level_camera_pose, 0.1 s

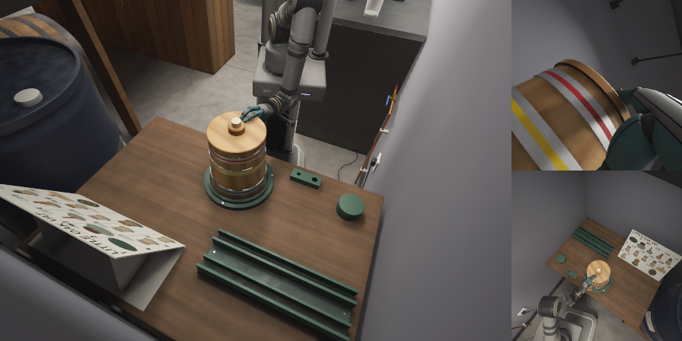R -15 586 635, -65 43 -63, -20 -89 -40, 81, tips 12 -23 96, 18 101 97, 3 101 98. Base. Camera 1557, 1 78 63, 100 -2 0
R496647409435543437480411460081t500500500i500500500m500500500 B500500500

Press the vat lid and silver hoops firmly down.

R496647408434541437480410461081t501501501i500499501m500499501
